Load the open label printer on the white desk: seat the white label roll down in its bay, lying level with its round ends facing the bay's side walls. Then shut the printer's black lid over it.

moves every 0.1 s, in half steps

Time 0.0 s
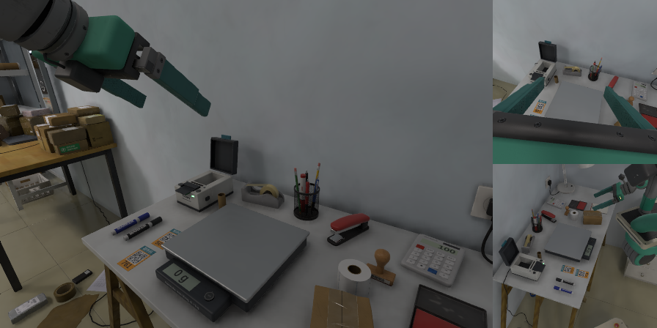C521 R469515361534555576589508454128e365480251

hold
R506504501494494495500
R512512499487486486500
R518518500480480482500
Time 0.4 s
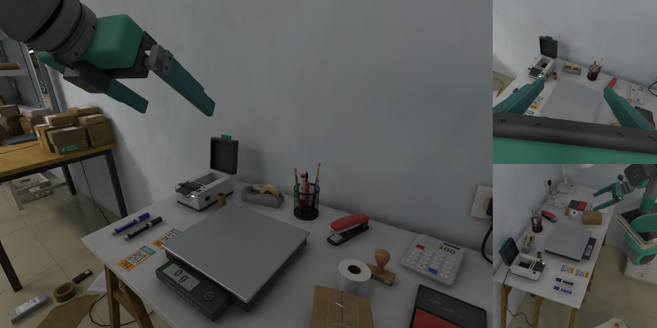C521 R471517361533557575592499460128e368481251

R522522499476476477497
R526526499473470475500
R528528499471468474500
R530530499469466472500
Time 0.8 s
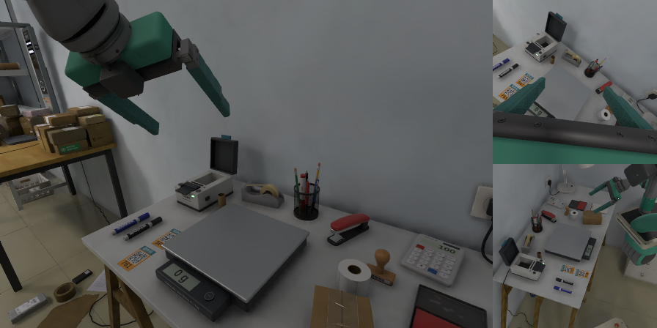C521 R476523361528567569596475485125e378482253

R532532500467462472496e559492515
R536536500465458470500e564488519
R538538500463454470500e566490522
R538540500461450469500e567492526
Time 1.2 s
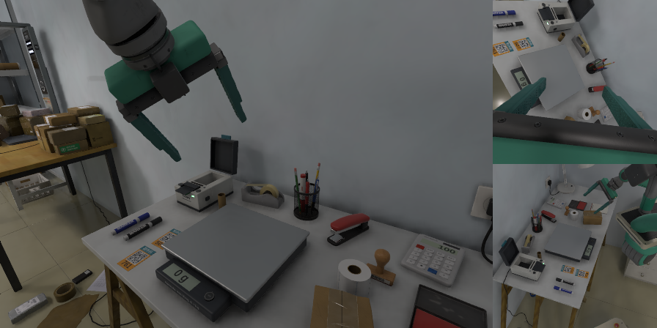C521 R483530361524576560588457520121e392482257

R540542501461446469496e569490528
R542542501459444469500
R544544501459442471500
R544546503457438473500
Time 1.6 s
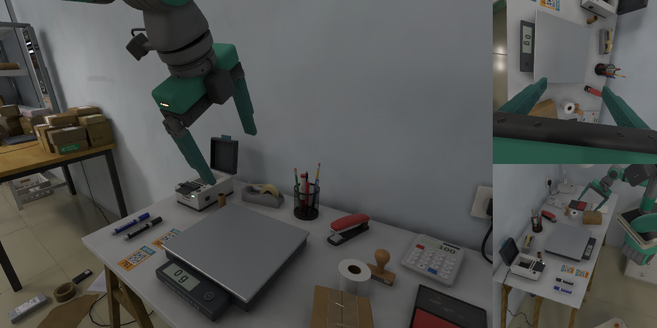C521 R492539361519587545558453566117e407480264

R544548503457434473496e569484544
R546548503457432473500e567480548
R546548501454430477500e566482552
R546548501454430479500e566484556
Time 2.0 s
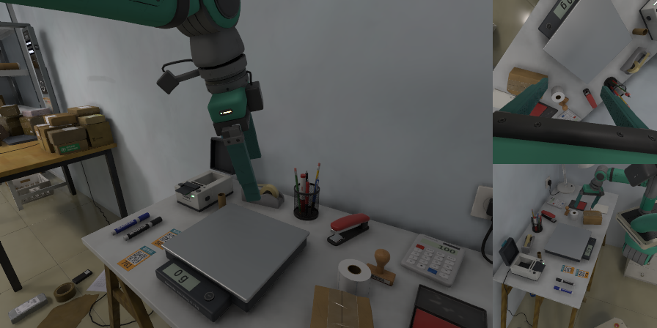C521 R502550361519595524507474596113e422477274

R546548503454428481496e562486555
R546548501452426482500e560486559
R544548503451426486500e557486561
R544546503451428488500e553486563
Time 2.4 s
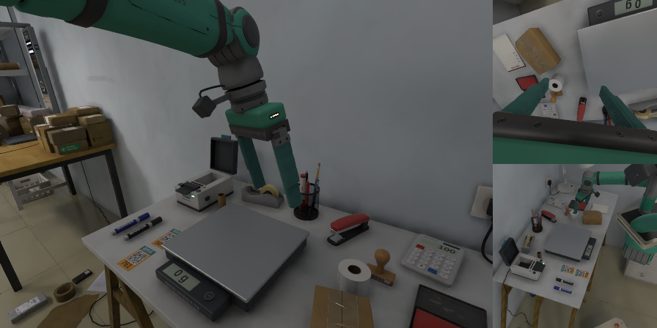C521 R513562362525597499447515583109e435475287

R542546503451428490496e549488564
R542544503449430492500e547490564
R540544503449432492500e543494565
R536544504448432494500e539494563
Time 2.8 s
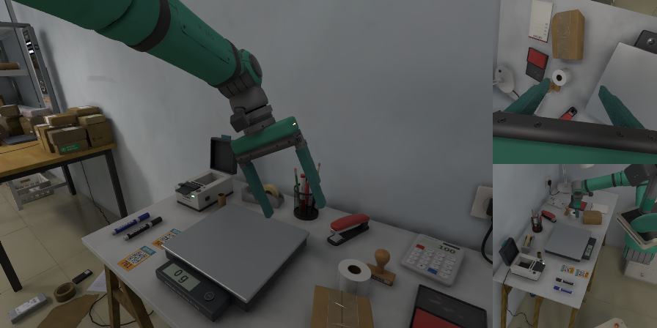C521 R523572362536591478416542534105e446473301

R534540502448436498496e537496563
R532538502448440498500e535500564
R530536503450442500500e531502562
R526536503450444500500e527504560
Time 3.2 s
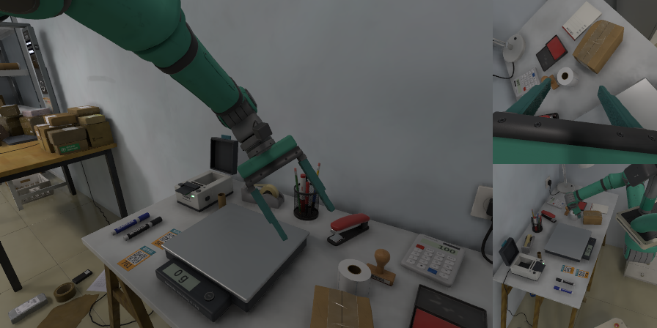C521 R529579363548581466412545483101e453473315

R524534503450448500496e523526545
R522532503452454500500e520540533
R520530500454458499500e516548522
R516526502456460499500e514546520
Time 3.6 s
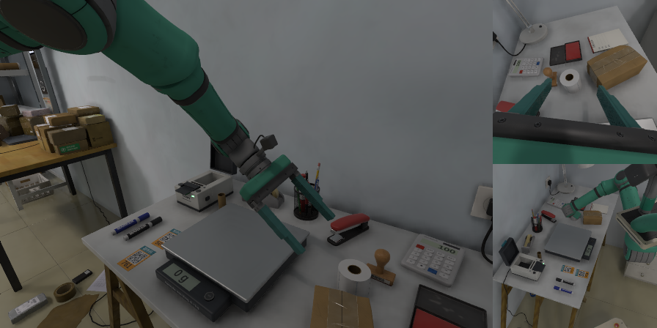C521 R534586363562567458427529438097e458480323

R514524502458464499500e509548513
R512522503462470500500e506554503
R510522499466474500497e501560494
R508518499474478499500e499550492
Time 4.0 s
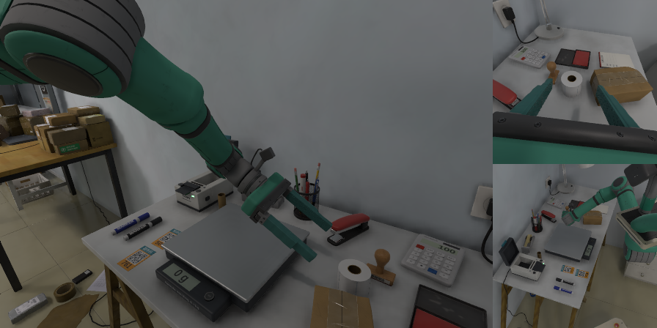C521 R537592363573553457446505416094e459492324

R504518500482486498500e498538496
R502512500490492499500e500524500
hold
hold
hold
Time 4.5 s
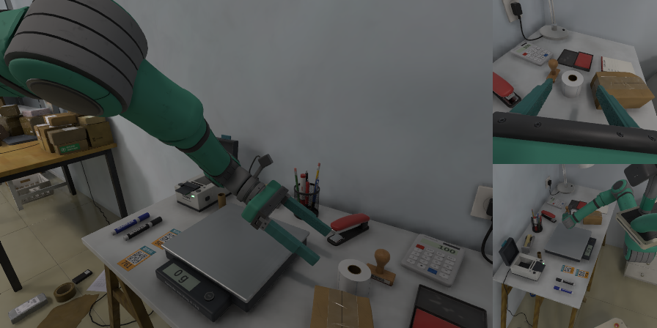C521 R537594363575550457451500413094e459497323

R519520492500500500497e493538487
R536540484500500500493e492560485
R545550479
R546550481500500498497
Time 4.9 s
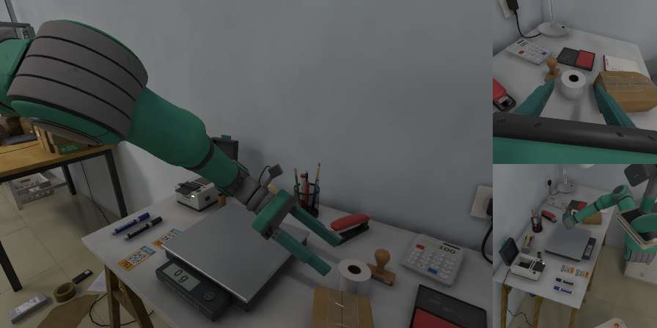C521 R542600361575550457451499413087e458506322

R544548481e494552503
R536542484e489556495
R526530487e491540495
R515518494
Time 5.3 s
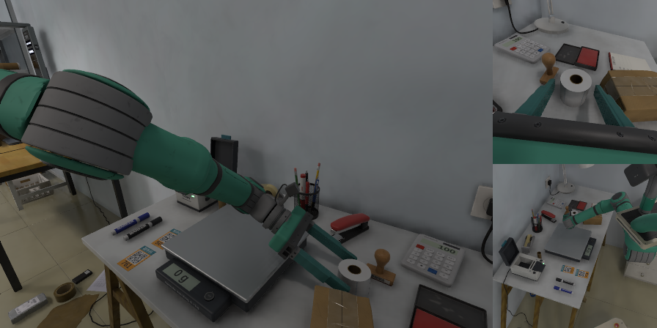C521 R551610357575550457450500413084e456516323

R507508495
R504504498
hold
hold
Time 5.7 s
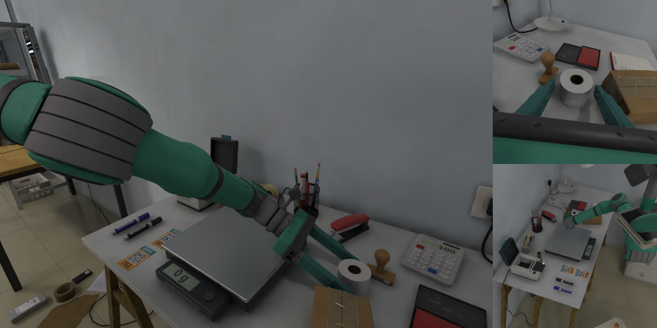C521 R553611356575550457451500413084e456517323

R498500500500500500460
R500500500500500500460
R500500500500500500460
R500500500500500500490
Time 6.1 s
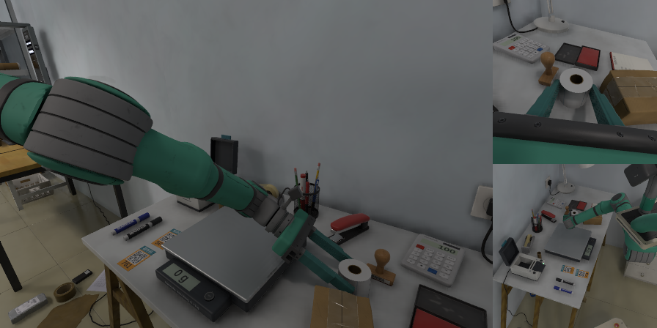C521 R553611356575550457451500413063e456517323

R500500500500500500490
R500500500500500500490
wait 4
R495472506502500500500
R488440515504500502500
R478420530505500507500
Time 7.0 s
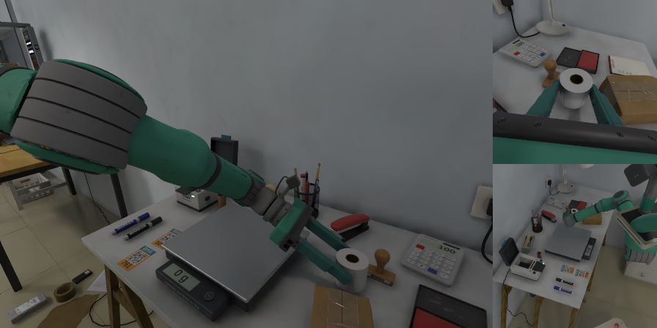C521 R551605358575551458451501413063e456513320

R464418546511502511500e504434486
R452426563518504516500
R443438572522504521500
R438450581524502523500
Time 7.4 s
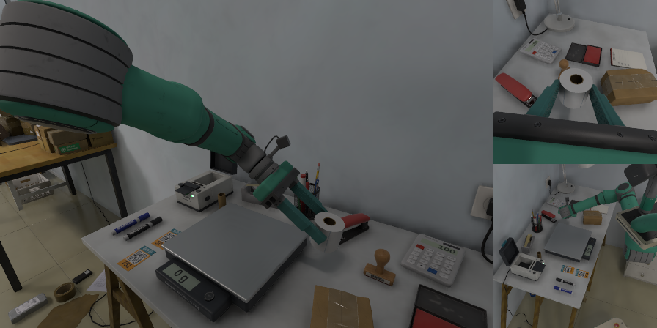C521 R540588373566566465449506414064e457501318

R434458585527500525500
R430464586529500526500e498478496
R428470586529500526500e500486498
R427476588529500526500e498498498
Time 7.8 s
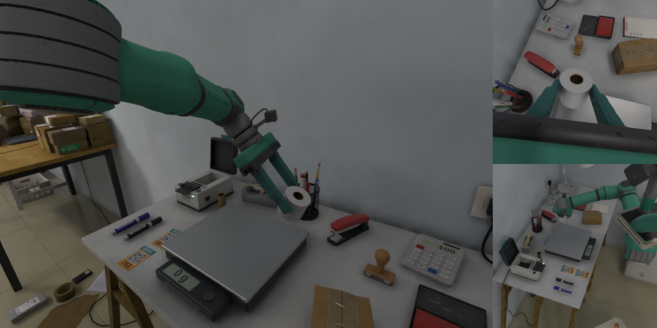C521 R526582389554581479447513416064e456496317

R428478586529498524500e498508496
R426482586531496524500e497514494
R424486586531496526500e498520496
R421488588529496526500e500526504
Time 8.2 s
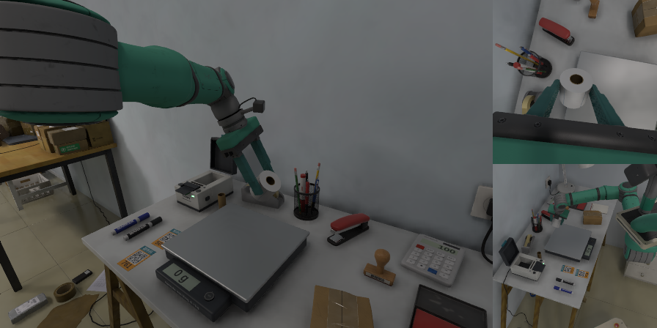C521 R508577410537593501445523419063e456499316

R421490592527496527500e503530512
R419494593525496529500e506532521
R421494594523494529500e509534529
R421498594521494531500e510536537
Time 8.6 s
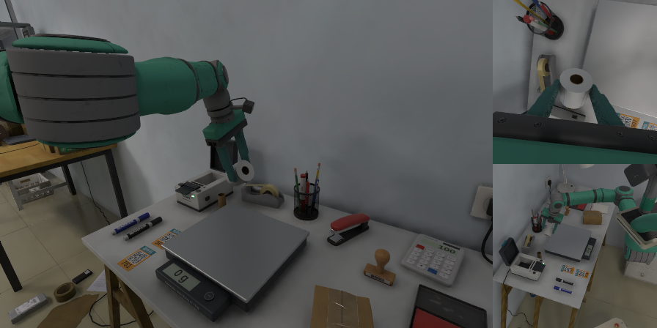C521 R493576427519597517444525421064e457506320

R421500592518496532500e511536546
R421502594516496534500e512538554
R423502592512496534500e511538562
R427504594510498533500e510538570
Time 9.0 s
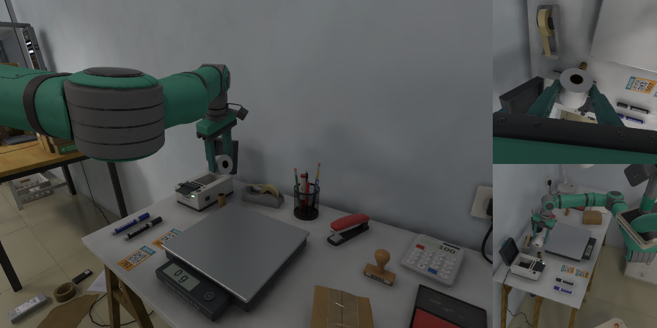C521 R474576450491595529440518422064e460513332

R431508595508498533500e507538577
R437512595506500535500e506536587
R441514592502500534500e504532591
R453512577501500528500
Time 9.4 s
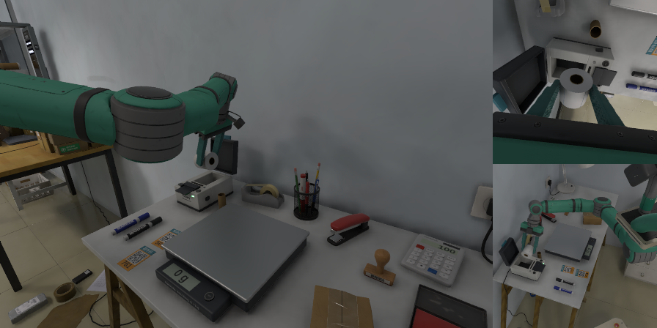C521 R460579470467589531437504422064e461521351

R467508557500502520500
R485504528
R495500509
hold
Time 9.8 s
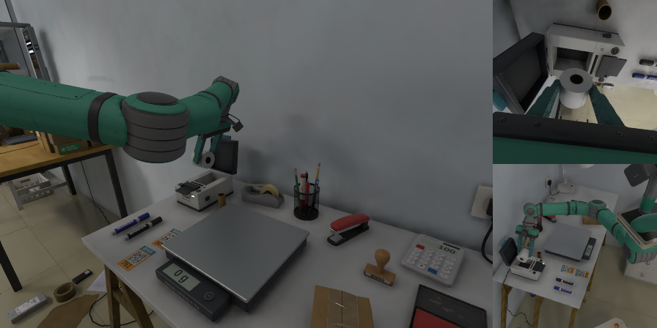C521 R457580476462587532436500423064e461524359

R500500500500500502500
hold
hold
R498498500
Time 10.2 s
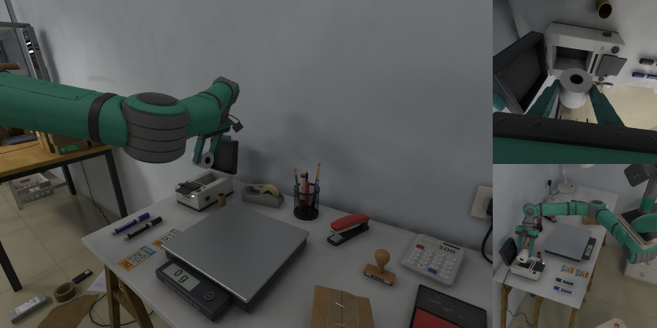C521 R457580476461587531436500423064e461524360

hold
R508508501
R515528508
R517544512
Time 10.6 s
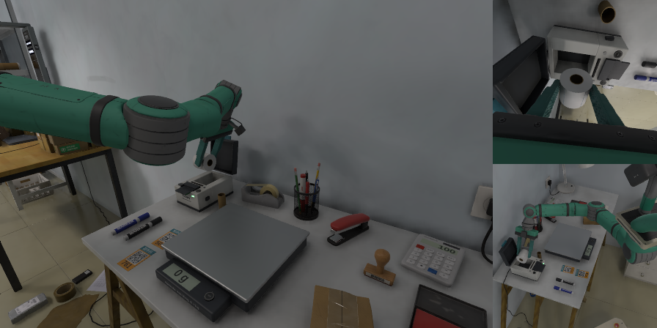C521 R458583477461587532436499423064e460525361

R515550512e494518513
R511552507e495518509
R504552504e493522505
R500548502e492524503
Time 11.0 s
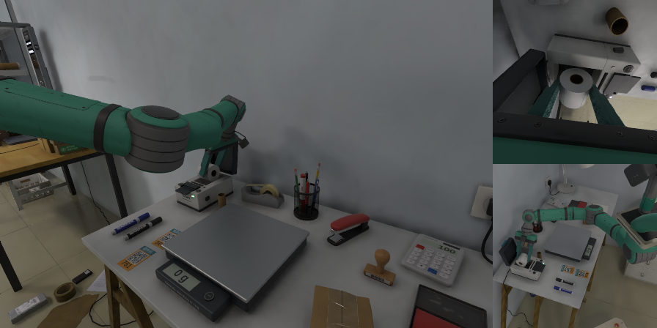C521 R461596479461587532436500423064e459530364

R500546500e492524503
R500544500e492522503
R500540500e492520503
R500534500e494516501
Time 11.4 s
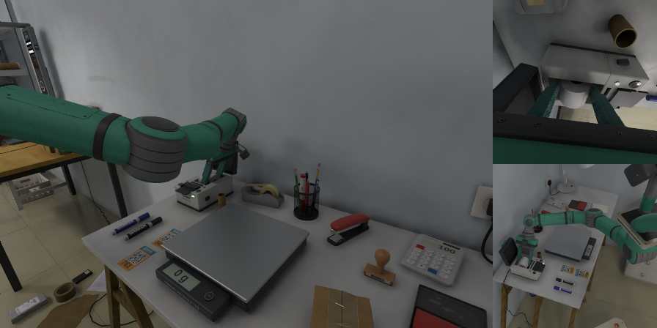C521 R461604478461587532436500423064e457535364

R498526502
R500516500
R500510500
R500506500
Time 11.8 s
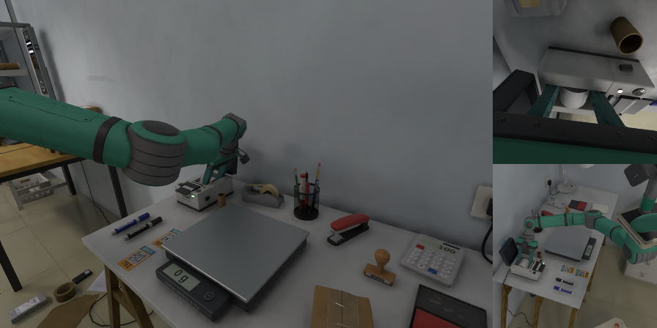C521 R461608478461587532436500423064e456537365

hold
R500504500
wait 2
R500504500500500500510
R500504500500500500507
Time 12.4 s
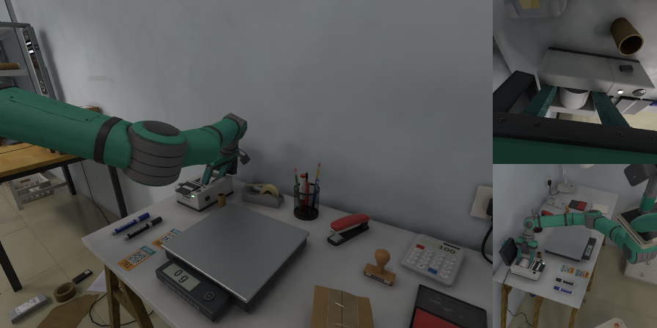C521 R461609478461587532436500423073e456537365

hold
hold
R498488500500500500500
R498464500
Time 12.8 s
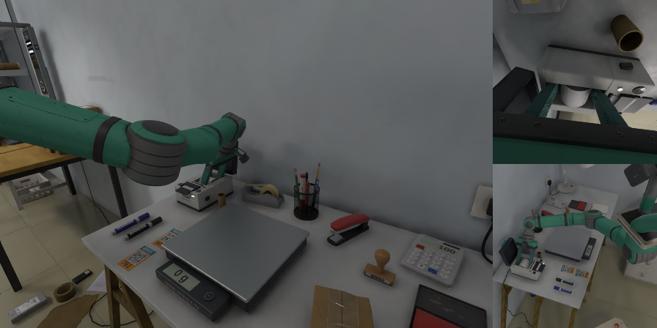C521 R460608479461587532436500423071e456537365

R502438498e513468491
R504424498e517458492
R507416507499500494484e518450498
R512414518498500484500e519440508
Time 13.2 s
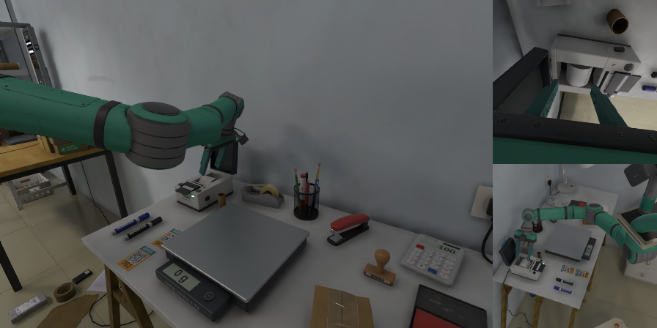C521 R462590479465588531436502423055e459528364

R517414524497500475465e518430516
R523418531497502471500e518424522
R526420535498502468480
R526420537498504466500
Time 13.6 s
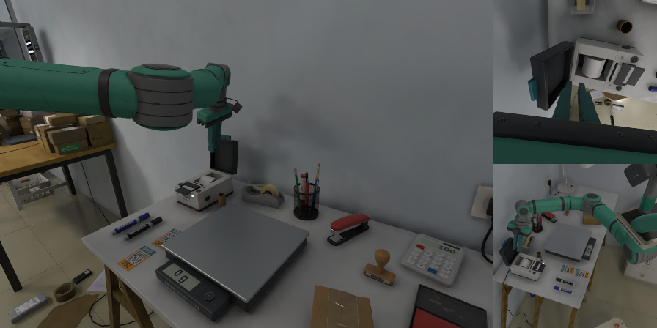C521 R467572486487595530437515424014e463512368

R531426542498506466486
R537436549498506466500e500430550
R545454560498506468500e493440560
R556470569500506468500e488458567
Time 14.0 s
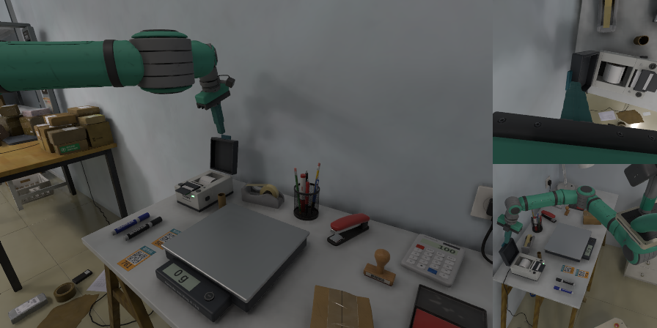C521 R476560498512595528439529426000e463498379

R553500563501506472500e487482559
R537532543502506482500e489508539
R522552523503504490500e494524519
R509554507
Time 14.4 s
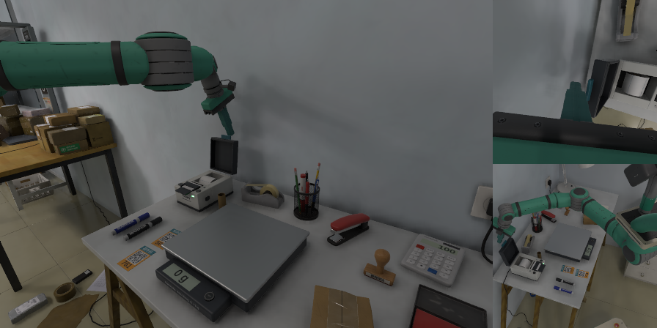C521 R483567506524593529440537429000e461498389

R502538502
R500518500
hold
hold
hold
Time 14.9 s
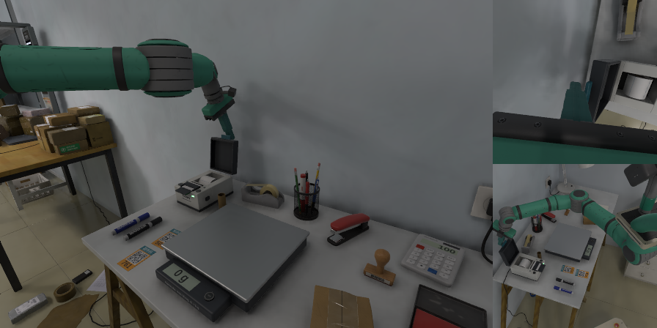C521 R483570506524593529441538429000e461501389

R488494484
R475488469498500500500
R469484458498500502500
R463486453
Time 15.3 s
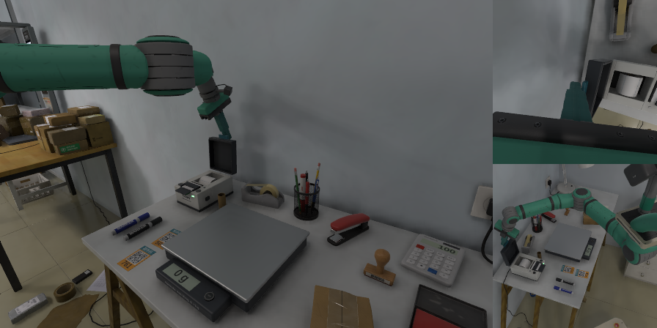C521 R479568500524593528441537429000e462499383

R452492448498500502500e509488455
R450500442496500502500
R453508438496500504500
R455516438
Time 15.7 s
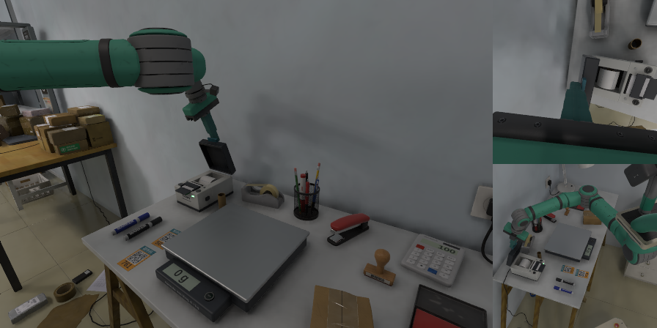C521 R468568488523594527440535428000e464498373

R455528440498500504500
R456538445496500504500e502514462
R461544451496500504500e501514470
R464546460496500504500
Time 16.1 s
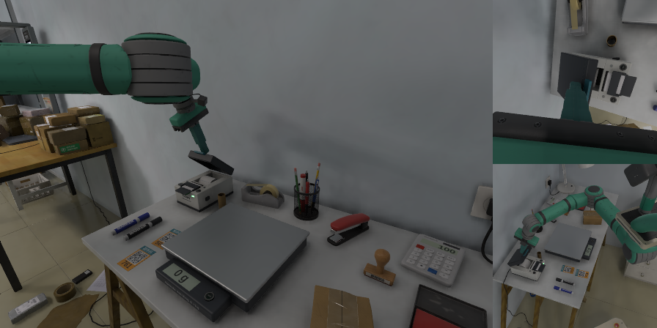C521 R459575476521594525440533427000e465502364

R469546468
R477544475498498502500
R484542480498500502500
R488538484498500502500
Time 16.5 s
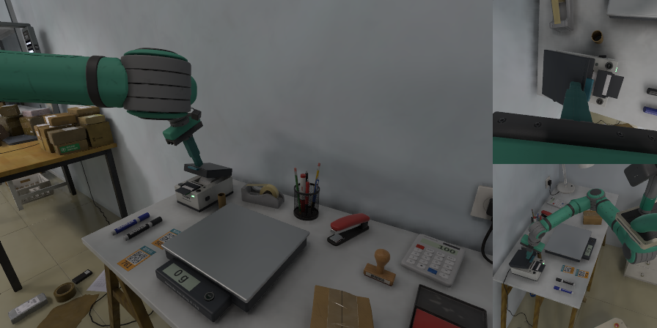C521 R453585470520595524439531427000e464508360

R491534489498500502500
R493528491
R497524494
R498520496
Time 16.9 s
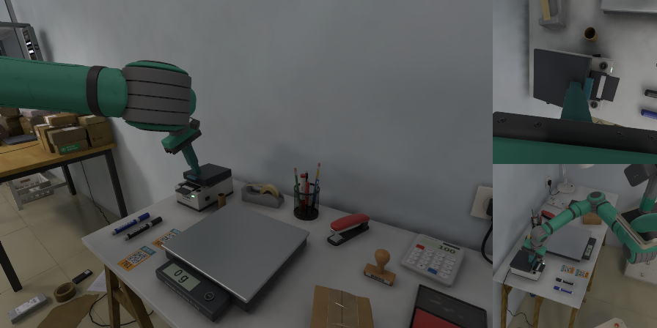C521 R452591469519595523439530426000e464512359

R498520498e500504502
R498522498498500502500
R500522498
hold
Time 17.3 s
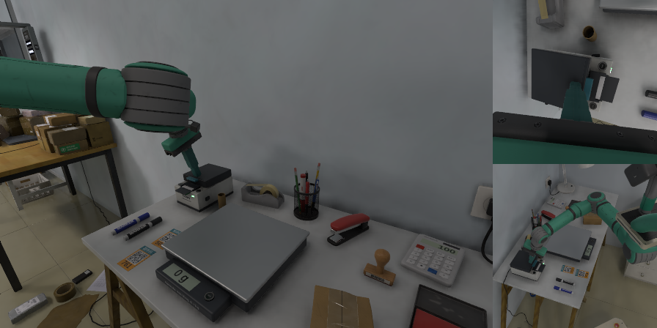C521 R452593468519595523439530427000e463512359

hold
R498490496
R497464494498500500537
R491432489
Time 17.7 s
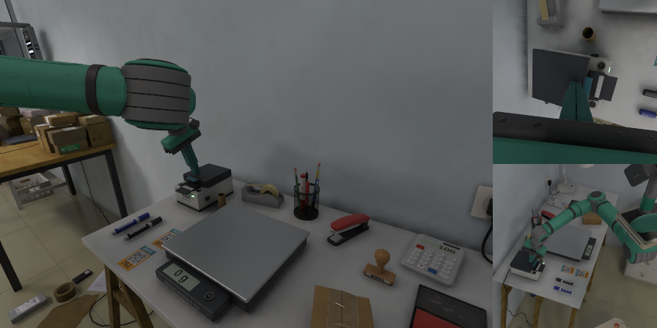C521 R451590468519596522439529426015e464510359

R488412484500500500540e506446487
R482408480500500500540e506440485
R481416476500500500540e502446482
R484432478500500500540
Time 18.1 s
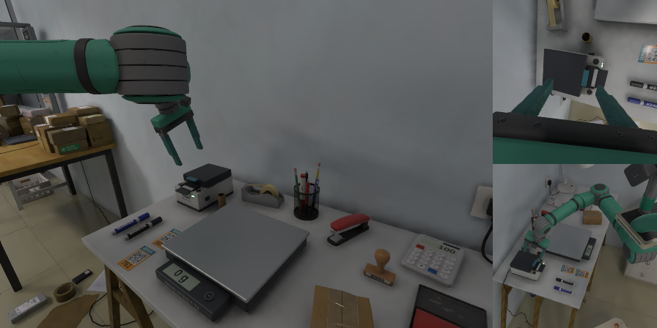C521 R448573464519595523439530426092e465498355

R488452484498500502533
R493474493
R498492498500500500500
hold
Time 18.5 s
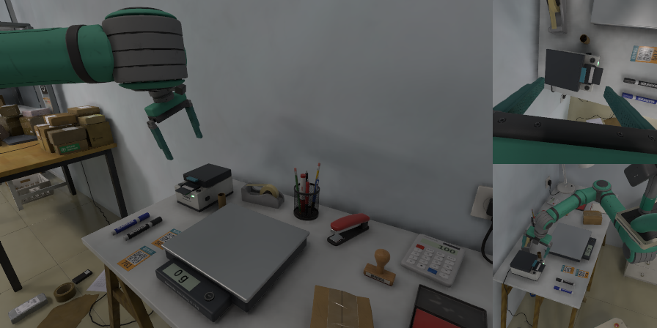C521 R446564461519596522439529426128e465495354

hold
hold
hold
hold
hold
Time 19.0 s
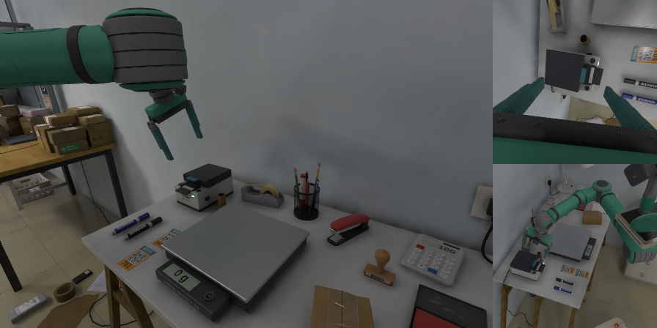C521 R446564461519596523439529426128e465495354

hold
hold
hold
R502500500
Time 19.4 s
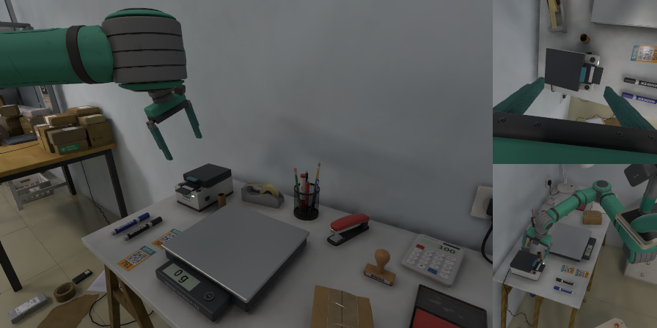C521 R446564462519596523439529426128e465495354

hold
R502500498
hold
hold
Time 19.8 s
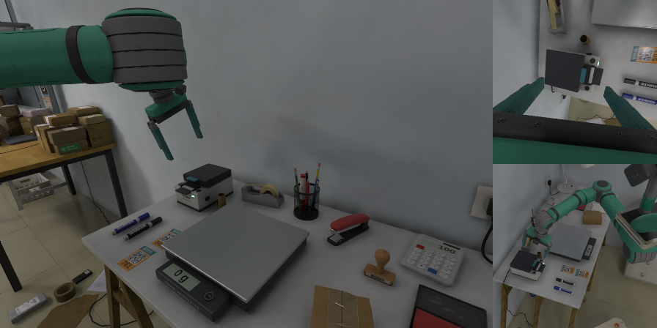C521 R446564461519596523439529426128e465495354

hold
R498500502
done
